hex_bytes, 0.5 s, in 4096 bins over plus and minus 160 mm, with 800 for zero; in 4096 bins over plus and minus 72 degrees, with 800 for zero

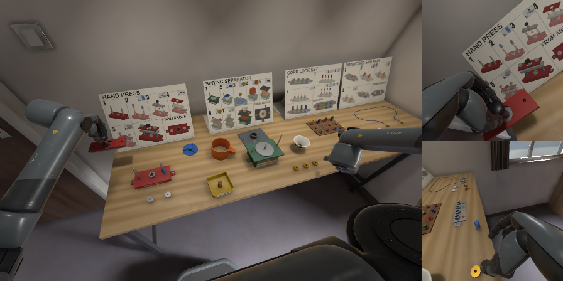R 545 564 401, 5 80 59, 95 15 -27, 28, tips 17 16 123, 26 77 125, 6 44 75, -13 40 67. L -454 455 449, 1 100 1, 27 1 -96, 22, tips 17 -25 123, 25 -66 125, 6 -61 125, -14 -43 56. Base. Head -14 47. Camera 656, 0 73 68, 100 0 0

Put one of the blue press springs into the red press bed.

A25C478B7750843904B52800800800800800800800800800800800800800800800800800800EDC800800800800800800800800800800800800800800800800800
